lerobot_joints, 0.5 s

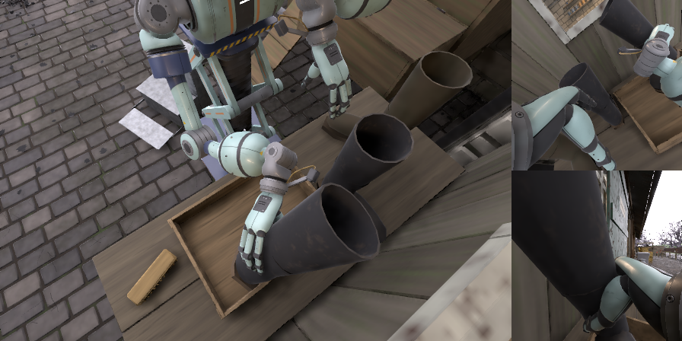R joints 38 13 -22 97 -43 -90 90, 688 -312 247, 70 -26 -67, 11 -88 46, 77, tips 11 2 124, 21 94 125, 4 93 126, -13 91 122. L joints 105 23 -83 121 70 -99 96, 455 5 326, 0 0 -100, -100 0 0, 96, tips 15 12 123, 21 -106 124, 4 -106 125, -13 -107 122. Torso joints 341. Camera 700 -367 809, -33 23 -92, 57 82 0
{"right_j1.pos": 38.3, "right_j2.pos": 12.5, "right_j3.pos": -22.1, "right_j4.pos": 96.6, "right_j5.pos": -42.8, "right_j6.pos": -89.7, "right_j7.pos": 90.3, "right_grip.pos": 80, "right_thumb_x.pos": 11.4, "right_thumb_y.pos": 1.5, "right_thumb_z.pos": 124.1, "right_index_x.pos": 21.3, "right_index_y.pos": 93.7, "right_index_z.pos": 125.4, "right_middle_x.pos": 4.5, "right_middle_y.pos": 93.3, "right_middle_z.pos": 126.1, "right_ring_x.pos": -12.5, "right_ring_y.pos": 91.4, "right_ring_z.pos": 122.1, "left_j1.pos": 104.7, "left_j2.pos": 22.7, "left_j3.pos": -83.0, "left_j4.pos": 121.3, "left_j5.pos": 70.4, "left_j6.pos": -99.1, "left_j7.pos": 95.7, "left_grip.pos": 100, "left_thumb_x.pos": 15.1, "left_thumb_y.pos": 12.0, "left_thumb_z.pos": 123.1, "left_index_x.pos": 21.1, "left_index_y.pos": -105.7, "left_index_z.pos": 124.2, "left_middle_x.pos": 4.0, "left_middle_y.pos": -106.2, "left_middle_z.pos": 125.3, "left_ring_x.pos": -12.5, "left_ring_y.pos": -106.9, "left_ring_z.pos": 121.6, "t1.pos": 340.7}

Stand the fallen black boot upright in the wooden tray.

{"right_j1.pos": 38.1, "right_j2.pos": 10.0, "right_j3.pos": -19.9, "right_j4.pos": 93.4, "right_j5.pos": -46.4, "right_j6.pos": -97.1, "right_j7.pos": 108.2, "right_grip.pos": 64, "right_thumb_x.pos": 17.2, "right_thumb_y.pos": 46.7, "right_thumb_z.pos": 118.1, "right_index_x.pos": 21.4, "right_index_y.pos": 68.8, "right_index_z.pos": 124.9, "right_middle_x.pos": 4.7, "right_middle_y.pos": 73.9, "right_middle_z.pos": 123.9, "right_ring_x.pos": -12.6, "right_ring_y.pos": 85.2, "right_ring_z.pos": 122.0, "left_j1.pos": 104.7, "left_j2.pos": 22.8, "left_j3.pos": -82.9, "left_j4.pos": 121.5, "left_j5.pos": 70.5, "left_j6.pos": -99.1, "left_j7.pos": 95.8, "left_grip.pos": 100, "left_thumb_x.pos": 15.1, "left_thumb_y.pos": 12.0, "left_thumb_z.pos": 123.1, "left_index_x.pos": 21.1, "left_index_y.pos": -105.7, "left_index_z.pos": 124.2, "left_middle_x.pos": 4.0, "left_middle_y.pos": -106.2, "left_middle_z.pos": 125.3, "left_ring_x.pos": -12.5, "left_ring_y.pos": -106.9, "left_ring_z.pos": 121.6, "t1.pos": 340.4}
